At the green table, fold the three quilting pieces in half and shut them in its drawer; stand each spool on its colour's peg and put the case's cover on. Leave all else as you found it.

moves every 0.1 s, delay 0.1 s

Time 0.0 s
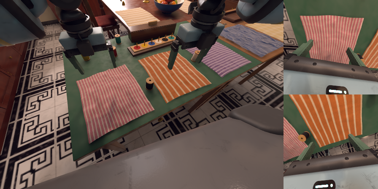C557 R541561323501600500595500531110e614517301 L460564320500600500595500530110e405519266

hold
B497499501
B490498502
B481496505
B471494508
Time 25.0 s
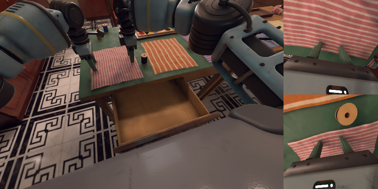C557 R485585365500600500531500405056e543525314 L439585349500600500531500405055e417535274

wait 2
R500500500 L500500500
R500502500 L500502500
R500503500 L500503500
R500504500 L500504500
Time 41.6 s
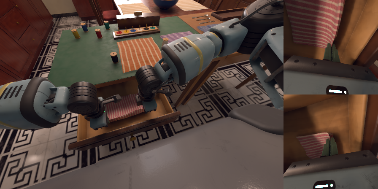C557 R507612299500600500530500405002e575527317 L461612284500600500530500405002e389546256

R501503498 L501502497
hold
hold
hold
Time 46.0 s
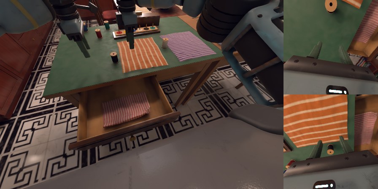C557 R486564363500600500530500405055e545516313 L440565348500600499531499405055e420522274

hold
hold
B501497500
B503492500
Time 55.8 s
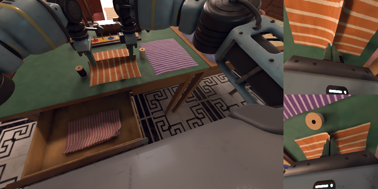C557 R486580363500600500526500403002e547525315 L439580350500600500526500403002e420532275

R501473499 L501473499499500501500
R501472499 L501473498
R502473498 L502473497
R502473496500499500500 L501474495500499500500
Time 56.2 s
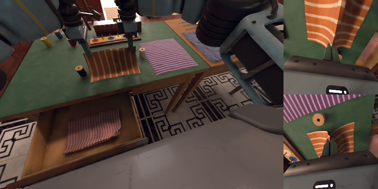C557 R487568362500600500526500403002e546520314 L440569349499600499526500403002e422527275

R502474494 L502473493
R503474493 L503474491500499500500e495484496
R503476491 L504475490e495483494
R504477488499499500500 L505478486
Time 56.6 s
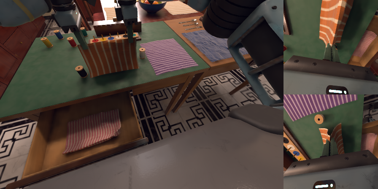C557 R488557360500600500527500404002e547514313 L441558346499600500527500404002e421521274

R505481485 L506481483499499500500
R506484482500499500500 L506484480
R507488479 L507489477500499499500
R507492477500499500500 L508493475
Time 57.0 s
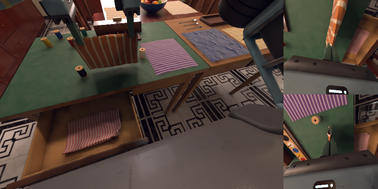C557 R490549353500600500528500404002e553508312 L443549339499600499528500404002e416516271

R507495476 L508496474e479494487
R507498476e519492498 L508498474499499500500e482490487
R507499476499499500500e518492498 L508499473e485493488
R506498477 L508499475e486496490
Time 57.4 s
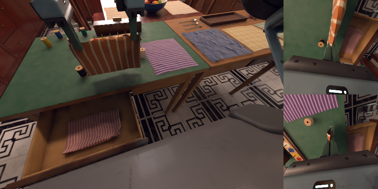C557 R493548342500600500529500404002e562505312 L447548327499600500530500404002e407513266

R506499479 L507499478500499500500
R505499483500499500500 L505499482
R504499487 L505500486
R502500491 L503500491
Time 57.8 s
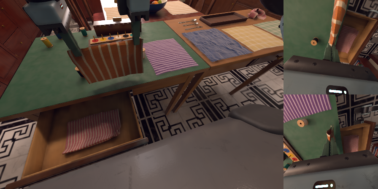C557 R496547334500600500530500405002e568503311 L450547318499600500531500405002e401512262

R501500495 L502500495
hold
R501500500 L500500499
hold
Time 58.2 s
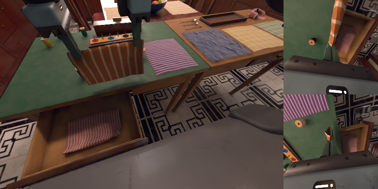C557 R496547332500600499530499405002e570502311 L451547316499600500530500405002e400512261

hold
hold
hold
hold
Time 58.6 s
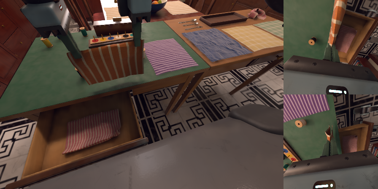C557 R497547332500600499530499405002e570503311 L450547316499600500530500405002e400512261

hold
hold
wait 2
B499502500
B498507500
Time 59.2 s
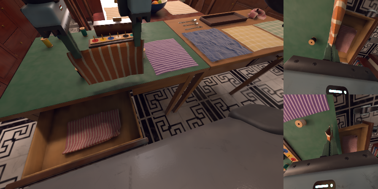C557 R497547332500600499530499405002e570503311 L450547316499600500530500405002e400512261

B496513500
B493519500
B491524500
B490529500
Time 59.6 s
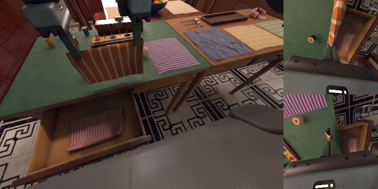C557 R496547332500600499531499405002e569503310 L450547316499600500530500405002e399512260

B489532500
B488534499
B488535499
B488535500
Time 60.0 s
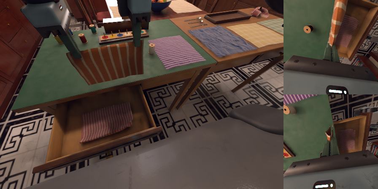C557 R497547332500600499531499405002e570503311 L450547316499600500530500405002e400512261

B488534500
B489532500
B490528500
B492524500
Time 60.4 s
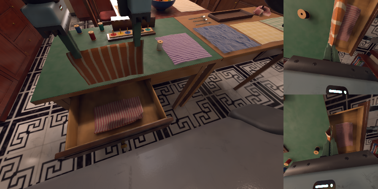C557 R497547332500600499530499405002e570503311 L451547316499600500530500405002e401512261

B494519500
B495513500
B497507500
hold
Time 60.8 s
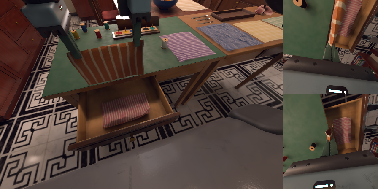C557 R497547332500600499530499405002e570503311 L451547316500600500530500405002e401512261

hold
hold
hold
hold
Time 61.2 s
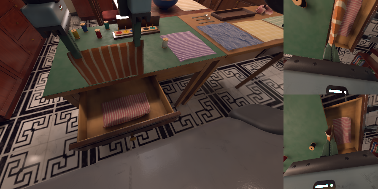C557 R497547332500600499530499405002e570503311 L450547316499600500530500405002e400512261

hold
R500502499 L500502499
R500505498 L501506498
R501511496 L501511496
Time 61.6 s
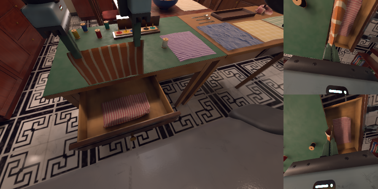C557 R497547332500600499530499405002e570503311 L450547316499600500530500405002e400512261

R501516495 L501515495
R501521493 L501520493
R502524492 L502524491
R502527493 L502527492500500499500
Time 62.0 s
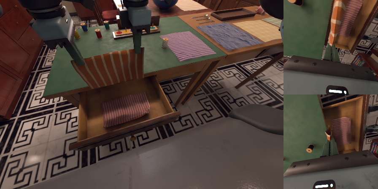C557 R497554330500600499530499405002e572505312 L451554314499600500530500405002e398516260

R501527495501500500500 L501527495
R499526498 L500527498e495512499
R499525501e500508503 L500525501e497509501
R500525502 L500525502e498511501
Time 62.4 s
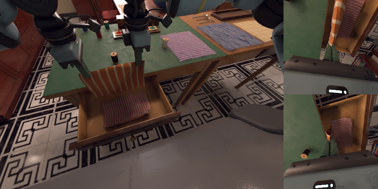C557 R497564327500600500531500405002e573510314 L452564311500600500530500405002e395522260

R500525501 L499525501e498512501
R500525501 L499525501e498513501
R499522501 L500522501e498511500
R500521499 L500521499e499508500
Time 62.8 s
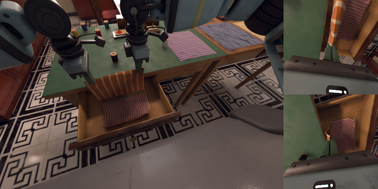C557 R497574328500600500531500405002e573514315 L451574312500600500530500405002e394526260

R501516498 L501517497e498507499
R502515494 L502515494
R503514492 L502513492
R503511490 L503510490
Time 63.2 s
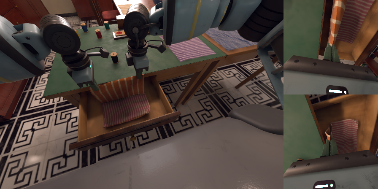C557 R497584327500600500530500405002e573518316 L452584311500600500530500405002e393531260

R503510488 L504510488
R504509488 L504510488
R504509488 L503510488
R504510488 L504510488
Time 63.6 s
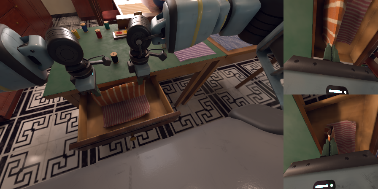C557 R499588323500600500531500405002e575520316 L453588307500600500530500405002e392533259

R503512488 L504511488
R504513488 L504512487
R504513487 L504513487
R504512487 L504513487
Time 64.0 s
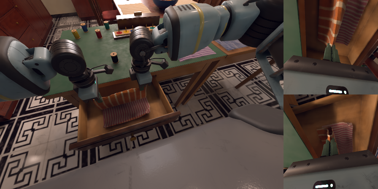C557 R501594317500600500530500405002e576522317 L455594301500600500530500405002e390536258

R503512488 L504513488
R503513488 L503512488e499503499
R504513487e499502500 L504513488
R504512488 L504512488
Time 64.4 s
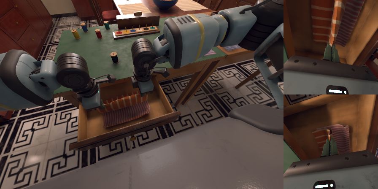C557 R502599311500600500531500405002e577524317 L457599296500600500531500405002e390538257

R503511489 L504511488
R504513488 L503512487
R504511488 L503511489
R504510489 L504510489
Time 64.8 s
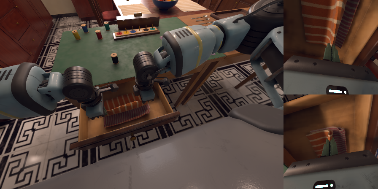C557 R504605307500600500531500405002e576527318 L458605291500600500530500405002e389541257

R503510489 L504509489
R503510489 L503509489
R503508490 L502509490
R502507492 L502507491
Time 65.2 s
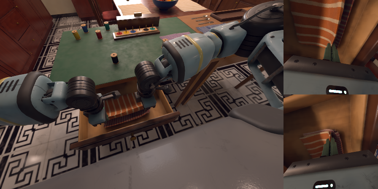C557 R506610302500600500531500405002e576530318 L460610286500600500531500405002e389544256

R502506494 L502505494
R501504496 L502504496
R501502498
L500501499
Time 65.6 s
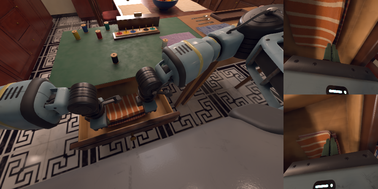C557 R507613299500600500531500405002e576531318 L461613283500600500531500405002e389546256

hold
hold
hold
R500500500500500500510 L501500500500500500510
R500500499500500500522 L501500500500500500522
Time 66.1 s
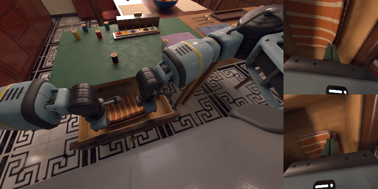C557 R507613299500600500531500405002e576531318 L461613283500600500530500405002e389546256

hold
R500500499500500500507 L501500500500500501509
hold
R501500500
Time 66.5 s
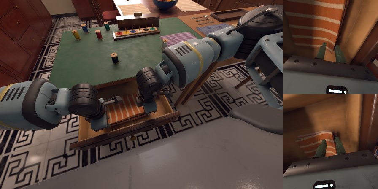C557 R507613299500600500530500405030e576531318 L461613283500600500530500405030e389546257

hold
hold
L499500500
R499499501
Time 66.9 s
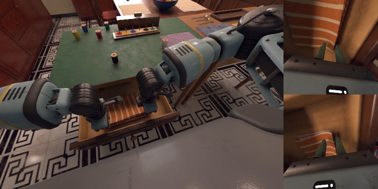C557 R507613299500600500530500405030e576531318 L461613283499600500530500405030e390546257

R499499500 L500499499
R500497499500500500507 L501497499500500500508
R501488499 L501488500
R501476500500500500513 L501476500500500500512
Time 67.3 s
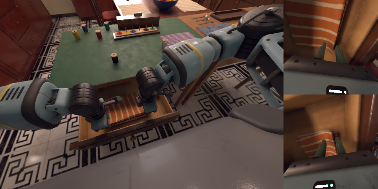C557 R507613298500600500530500405030e576531318 L461613283499600500530500405031e389546257

R500466501 L500466502
R498460504500500500504 L499461505499499500505
R496460511e504477495 L497460511e501488501
R495462518499500500503e503478495 L494462518500500500503e499477499
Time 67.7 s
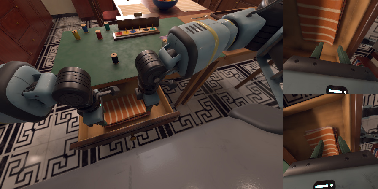C557 R506597300500600500531500405047e579524317 L461597284499600500531500405048e389539257

R493465524 L492466523e501474500
R492468527500500500503 L492468528e504479502
R491471529 L491471529e505486503
R490471531 L491471531500500500504e507485504
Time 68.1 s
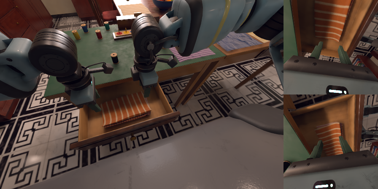C557 R503582310500600500531500405053e580516315 L458582294500600500531500405051e390530257

R490476533 L490475533
R489480536 L489480536
R489486538 L488486538
R488490539 L487490540
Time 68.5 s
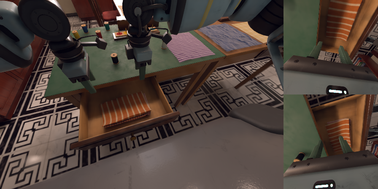C557 R499573323500600500531500405053e575514315 L453573307500600499531499405055e393526260

R488493540 L487493541501500500500
R488495541 L487494541e517496511
R488495541 L487495541e521495513
R487495540 L487495540e524496514
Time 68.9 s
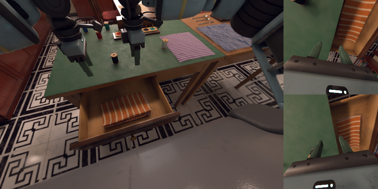C557 R493569342500600499531499405053e567515316 L447569326500600499531499405055e400524265

R488495538 L488495538
R490497534 L489495535
R492497527 L491497528
R493497522 L493497522
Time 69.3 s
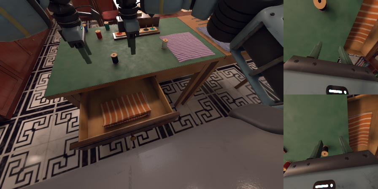C557 R488567358500600499531499405053e553517315 L442567342500600499531499405055e412524271

R495499515 L495498515
R498500509 L498499509
R499499504 L499500504
hold
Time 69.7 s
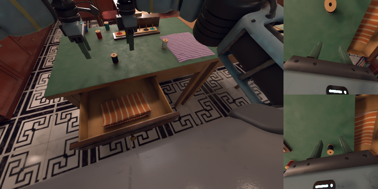C557 R486566363500600500531500405053e544519313 L440566348500600499531499405055e420523274

hold
hold
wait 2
B500499500
B500497500
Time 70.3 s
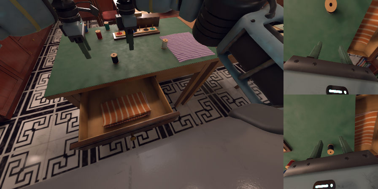C557 R486566363500600500531500405053e544519313 L440566348500600500531500405055e420523274

B501495500
B501492500
L500500501 B501489500
B502486500
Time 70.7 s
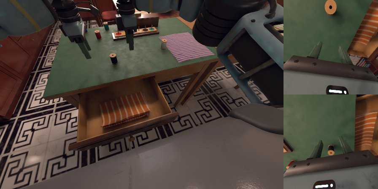C557 R486566364500600500531500405053e545519314 L440566348500600500531500405055e420524275

R501500500 B502484500
B502481500
B503478500
B503476501
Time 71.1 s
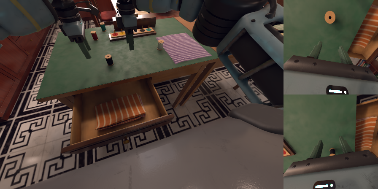C557 R486566364500600500531500405053e544519313 L440566348500600500531500405055e420523274

B503474501
B503472500
B504471500
B504469500
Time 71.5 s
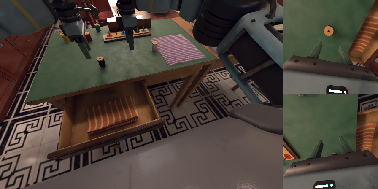C557 R486566364500600500531500405053e544519313 L440566348500600500531500405055e420523275

B504467500
B504465500
B505464501
B505463501
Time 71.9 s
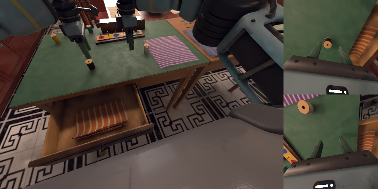C557 R486566364500600500531500405053e544519313 L440566348500600500531500405055e420523275

B505462501
B504461500
B504461500
B505461500
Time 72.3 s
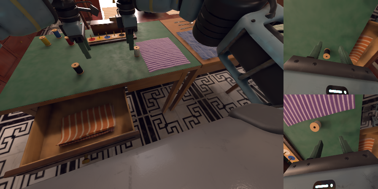C557 R486566364500600500531500405053e544519313 L440566348500600499531500405055e420523274

B505460501
B505460501
B505460500
B505461500
